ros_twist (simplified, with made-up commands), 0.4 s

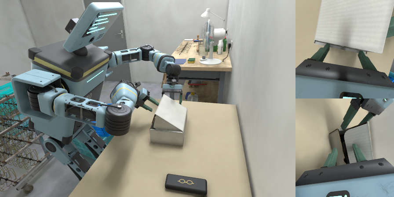R 427 92 938, 67 31 -68, 72 -2 70, 48. L 519 168 914, -1 -42 -91, -100 2 0, 90. Base. Camera 663 -791 1452, -26 86 -45, 97 25 -8

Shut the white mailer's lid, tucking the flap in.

right_twist: {linear: {x: -0.031, y: 0.001, z: -0.078}, angular: {x: -0.02, y: 0.19, z: -0.03}}
right_gripper: {position: 0.048}
left_twist: {linear: {x: 0.000, y: 0.000, z: 0.000}, angular: {x: 0.00, y: 0.00, z: 0.00}}
left_gripper: {position: 0.090}
cmd_vel: {linear: {x: 0.000, y: 0.000}, angular: {z: 0.000}}
